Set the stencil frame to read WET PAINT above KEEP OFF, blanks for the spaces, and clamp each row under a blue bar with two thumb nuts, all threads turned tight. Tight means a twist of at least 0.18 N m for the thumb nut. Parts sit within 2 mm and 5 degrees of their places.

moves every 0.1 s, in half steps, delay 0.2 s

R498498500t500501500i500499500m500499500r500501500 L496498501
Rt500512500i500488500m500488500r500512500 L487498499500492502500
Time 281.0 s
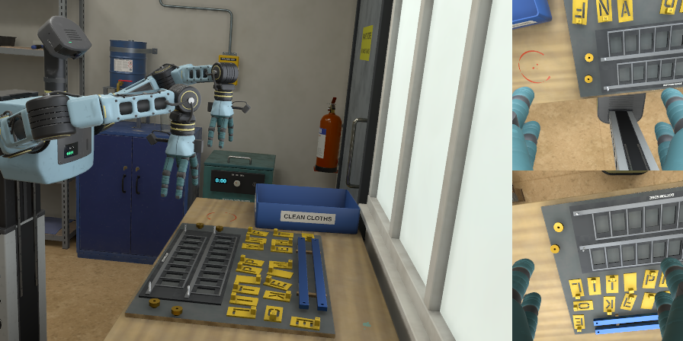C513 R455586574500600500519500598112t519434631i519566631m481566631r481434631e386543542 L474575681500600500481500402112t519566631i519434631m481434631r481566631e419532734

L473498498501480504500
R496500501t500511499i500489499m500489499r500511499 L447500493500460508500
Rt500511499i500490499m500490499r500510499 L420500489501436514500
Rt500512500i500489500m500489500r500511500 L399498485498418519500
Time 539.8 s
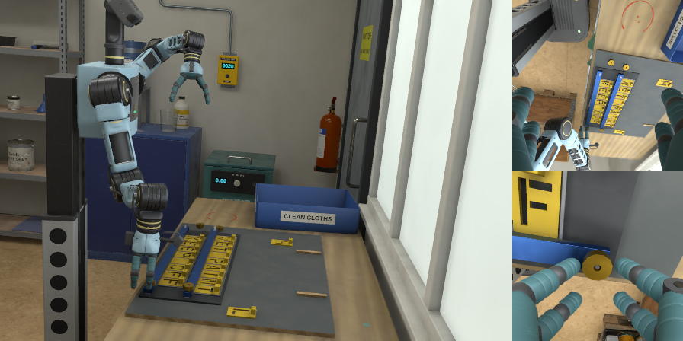C513 R435647563493600497511497401025t519480631i519521631m481521631r481479631e408605633 L440549737503594466600500509112t519566631i519434631m481434631r481566631e394511817

R499498504500530500500t500499500m500498501r500502501
R497498507500550500500t500499500m500497501r500503501
R500500510500566500500t500504499i500494499m500496499r500504499
R501500512500574500500t500514495i500480492m500483492r500517492
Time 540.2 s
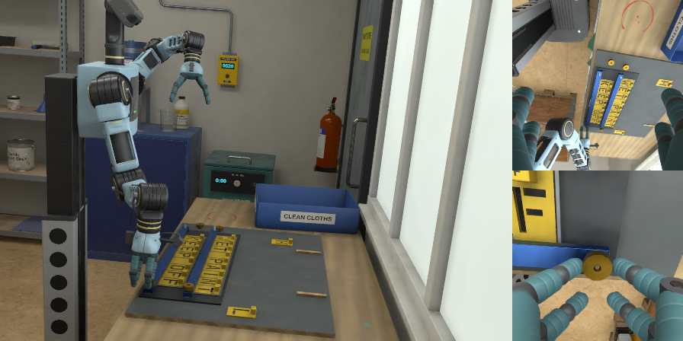C513 R435647563492600498499497400025t519480631i519520631m481517631r481483631e410605634 L440549737503594466600500509112t519566631i519434631m481434631r481566631e394511817

R503500512500576500500t500522490i500469484m500472484r500528484
R504500511500578500500t500524489i500466481m500473483r500527483
R504498509500578500500i500467482m500480488r500520488
R504498509500576500500
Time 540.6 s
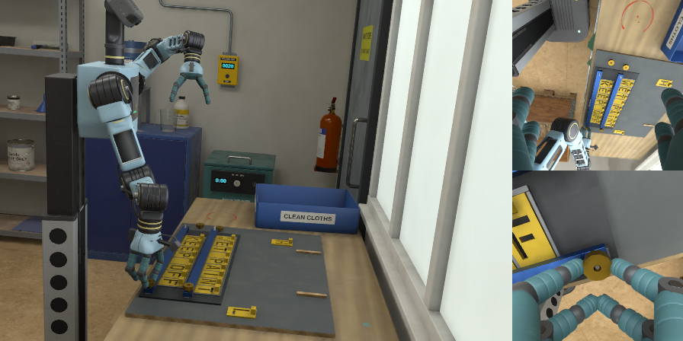C513 R435647565492600501460498409019t519482630i519518630m481505626r481495626e416603636 L440549737503594466600500509112t519566631i519434631m481434631r481566631e394511817

R506498507500576500500t500522491m500481489r500519489
R508498507500576500500t500521491i500468483
R508498507500576500500
R507498505500576500500i500469484m500482489r500518489
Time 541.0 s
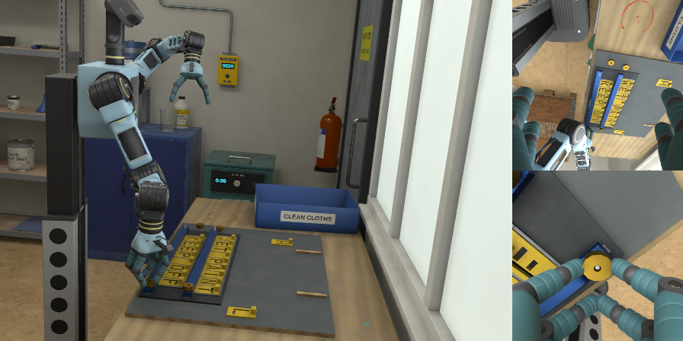C513 R437647567493600504425498434019t519482630i519518630m481505626r481495626e422600638 L440549737503594466600500509112t519566631i519434631m481434631r481566631e394511817

R509498504500576500500t500520492i500470485m500483490r500517490
R509498502500578500500
R509498502500578500500i500471486m500484491
R508498500500574500500
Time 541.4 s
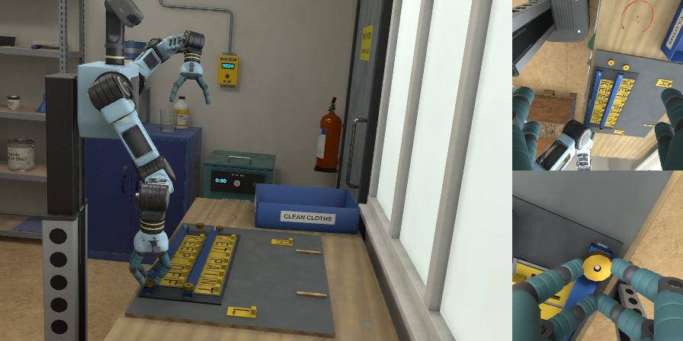C513 R438647568496600507404498471019t518482630i519518630m481505626r481495626e428597639 L440549737503594466600500509112t519566631i519434631m481434631r481566631e394511817

R506498501500560500500t501520492r500516491
R496500499500482500500
hold
hold
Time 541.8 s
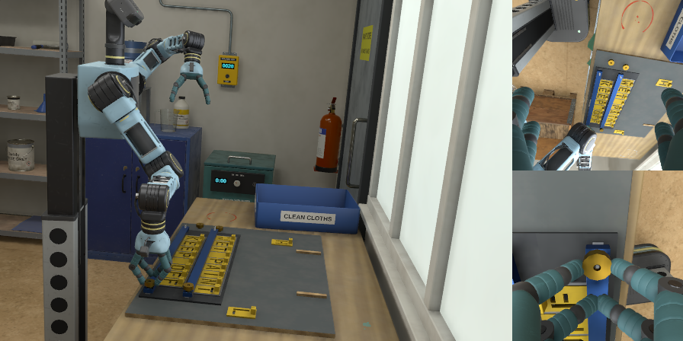C513 R440647568499600508400498508020t518482630i519518630m481505627r481495626e434593639 L440549738503594466600500509112t519566631i519434631m481434631r481566631e394511817

hold
hold
R497500497500502500500t500521491i499468483m500482489r500518489
R500500498500512500500t500522490i499466481m500480487r500520487
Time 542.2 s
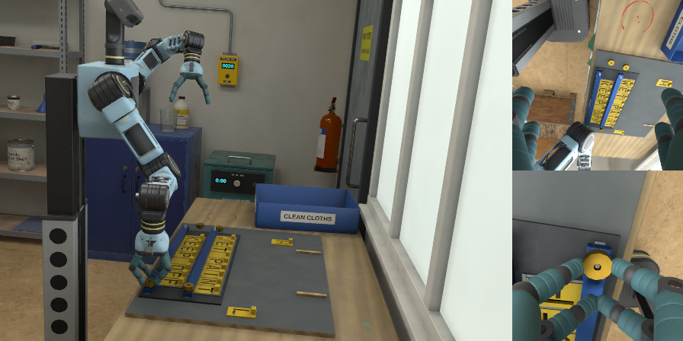C513 R439647568497600508401498490020t519482630i519518631m481505627r481494627e432594639 L440548738503594466600500509112t519566631i519434631m481434631r481566631e394511817

R502500498500524500500m500479487r500521487
R503500495500534498500t500523490
R505500495500542498500
R505498493500546500500
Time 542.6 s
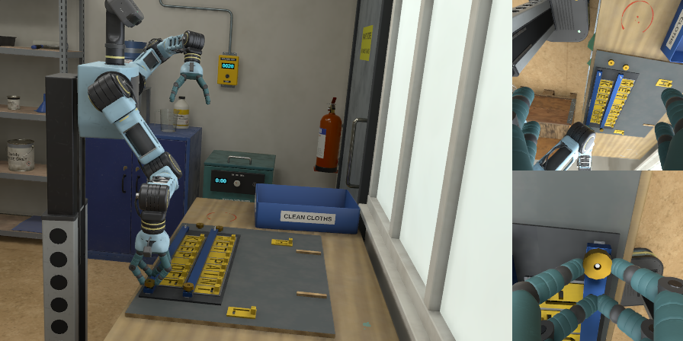C513 R440647568498600508400498498019t519483630i519518631m481505627r481495626e433594639 L440549738503594466600500509112t519566631i519434631m481434631r481566631e394511817

R504498491500548500500
R504498489500548500500
R504500489498548500500
R501500487498546500500
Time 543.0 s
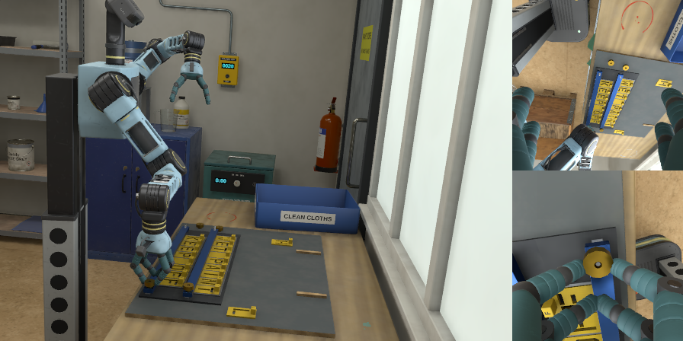C513 R441647569500600509403498523018t518483630i519518630m481505627r481495626e436591639 L441549738503594466600500510112t519566631i519434631m481434631r481566631e394511817

R500500490498538500500
R500498492500528500500i499466481
R499498494500522500500
R499498494500518500500
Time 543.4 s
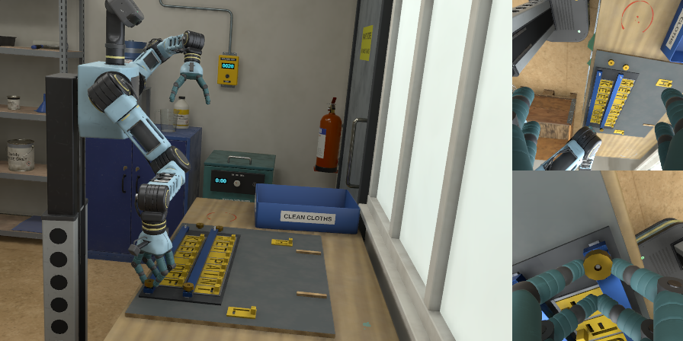C513 R442647567502600508411498546018t518483630i519518630m481505627r481495626e439589639 L440549738503594466600500509112t519566631i519434631m481434631r481566631e394511817

R499498494500516500500i499466481
R499500494500518500500i499466481
R501500494500526500500i499466481
R501500494498534500500i499466481
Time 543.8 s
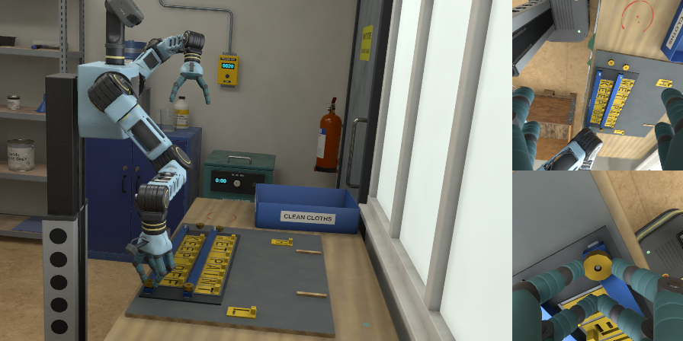C513 R442647567503600508416498555018t518483630i519518631m481505627r481495626e440588638 L440549737503594466600500509112t519566631i519434631m481434631r481566631e394511817

R501500494498534500500i499466481
R501498496500528500500i498466481
R501498496500522500500i498466481
R499500496500518500500i498466481
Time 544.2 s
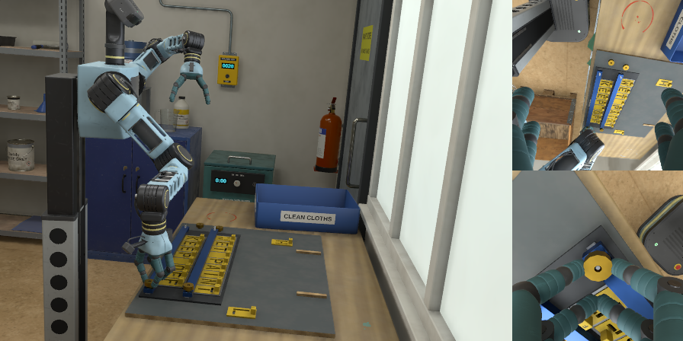C513 R443647567504600507426498568018t518483630i519518631m481505627r481495627e441586638 L440549738503594466600500509112t519566631i519434631m481434631r481566631e394511817

R499500496500516500500i498466481
R499498496500516500500i498466481
R499498496500518500500i498466481
R499500496500518500500i498466481
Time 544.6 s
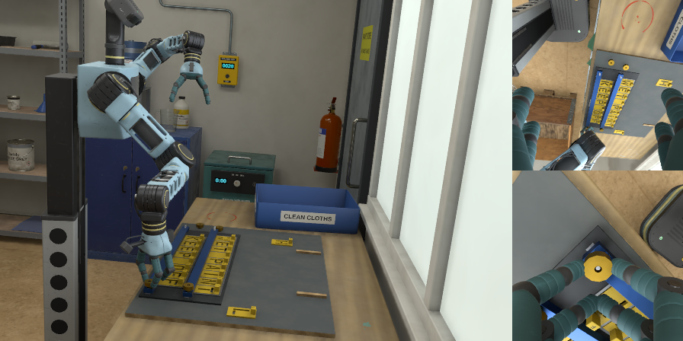C513 R443647566505600507433498574019t518483630i519518631m481505627r481495626e442585638 L440549738503594466600500509112t519566631i519434631m481434631r481566631e394511817

R499500496500518500500i498466480
R499500496500518500500i498465480
R499500496500518500500i498465480
R498500500500500500500i498465480
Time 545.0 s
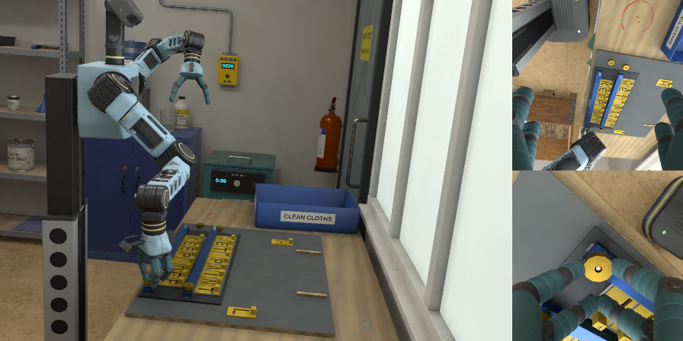C513 R443647566505600507440498580019t518483630i519518631m481505627r481495627e443584638 L440549737503594466600500509112t519566631i519434631m481434631r481566631e394511817

R498500500i497465480
Ri497465480
Ri497466480
Ri497465480
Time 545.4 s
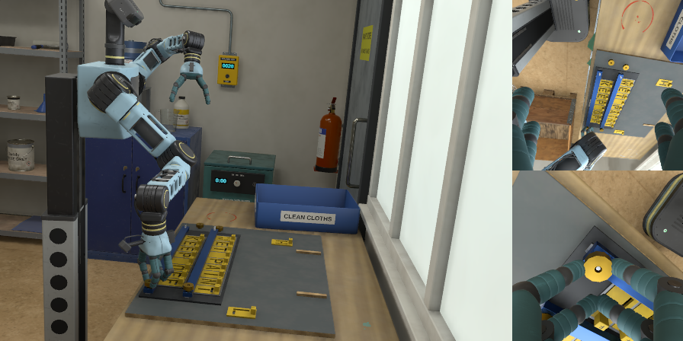C513 R443647566505600507441498581019t518483630i519518631m481505627r481495626e444584638 L440549737503594466600500509112t519566631i519434631m481434631r481566631e394511817

Ri497465480
Ri497465480e480522502
Ri497465480e449550503
R498500498i497465480e422570500
Ri497465480e405576494
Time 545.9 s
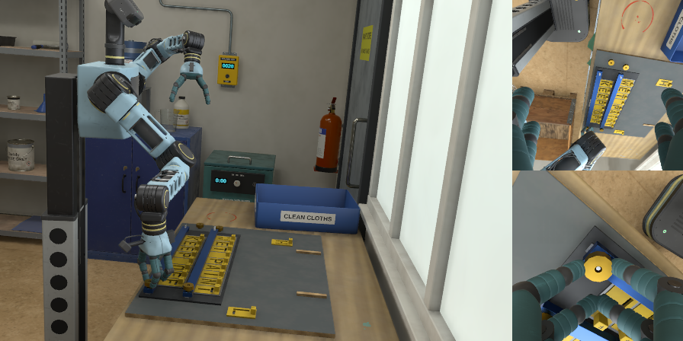C513 R443647566505600507441498580019t518483630i519518631m481505627r481495627e443585638 L440549737503594466600500509112t519566631i519434631m481434631r481566631e394511817

Ri497465480e397572485
Rt501521490i497465480e391564476
Ri496465480e389554469
Ri498466481m500480487r500520487e387544461
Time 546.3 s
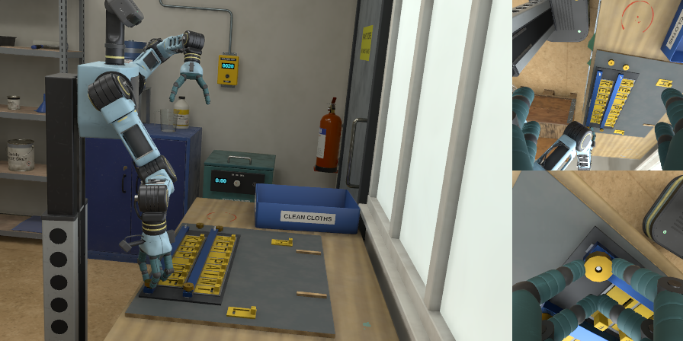C513 R443647566505600506441498581019t518483630i519518631m481505627r481495627e429596637 L440549738503594466600500509112t519566631i519434631m481434631r481566631e394511817

R498500500502496498500t501510496i498483493m500490495r500510495e406530463
R497500503502490498500t500499500i500501500m500501500r500499500e437516475
R497500503502490498500t500498500i500502500m500502500r500498500
Rt500496500i500504500m500504500r500496500
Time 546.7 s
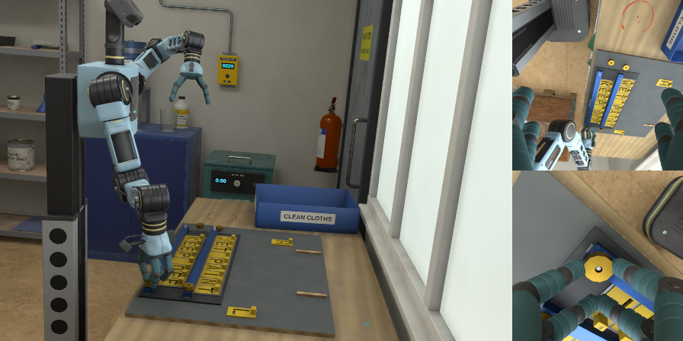C513 R443647566505600507440498580020t518483630i519519631m481505627r481494627e412604632 L440548737503594466600500509112t519566631i519434631m481434631r481566631e394511817

R498500500t500488500i500511500m500516502r500485502
Rt501485500i500512500m500520503r500481503
Rt501491500i500507500m500518503r500482503
Rt501498500m500512502
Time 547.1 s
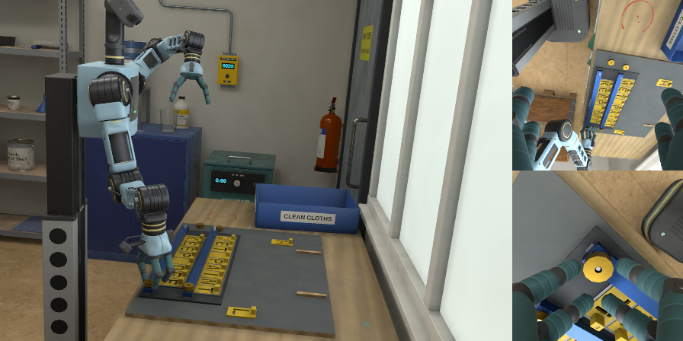C513 R443647566505600507437498577036t518474631i519526631m481515628r481485628e408605630 L440549737503594466600500509112t519566631i519434631m481434631r481566631e394511817

Rr500493501
hold
R499486506498490500500
R503468516498476500500m500501500
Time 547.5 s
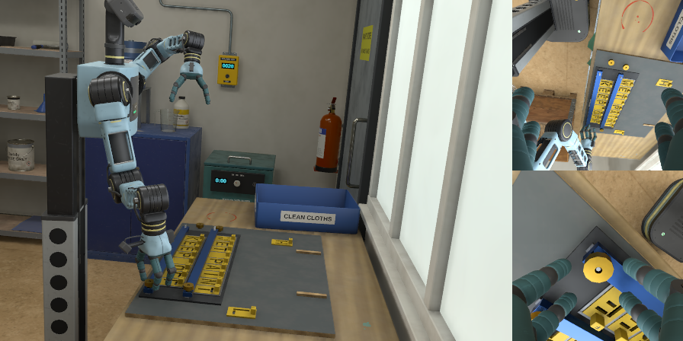C513 R443647566505600507437498577046t519469631i519531631m481529631r481471631e408605630 L440548737503594466600500509112t519566631i519434631m481434631r481566631e394511817

R507460531500450500500
R513468550500424500500
R518482564502402500500e458510503
R519492572502390500500e449510501
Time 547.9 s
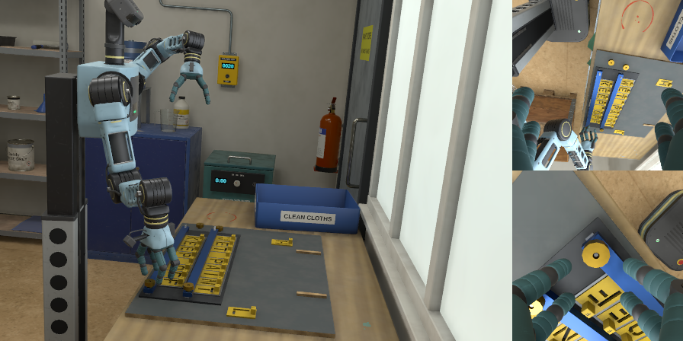C513 R444642569504600507425498566045t519469631i519531631m481530631r481469631e407605630 L440549737503594466600500509112t519566631i519434631m481434631r481566631e394511817

R520498573502384500500e441508492
R520500575502382498500e434502479
R520500575502382500500e434498471
R520500575502382500500e444496467
